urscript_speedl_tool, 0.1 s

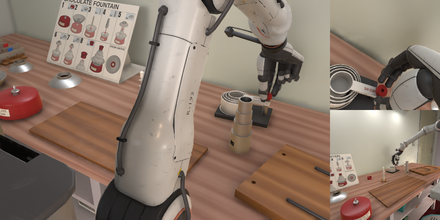R 321 456 900, 1 100 -1, 62 1 79, 32, tips 21 40 177, 34 92 178, 9 93 178, -14 57 93, -30 56 84. Base. Camera 553, 0 50 87, 100 0 0

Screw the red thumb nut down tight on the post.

speedl(in_tool([-0.001, 0.009, 0.001, -0.03, 0.00, -0.64]), a=5)
rq_move(195)
set_thumb([0.000, 0.000, 0.000])
set_index([0.000, 0.000, 0.000])
set_middle([0.000, 0.000, 0.000])
set_ring([0.000, 0.000, 0.000])
set_little([0.000, 0.000, 0.000])
set_base([0.000, 0.000, 0.00])
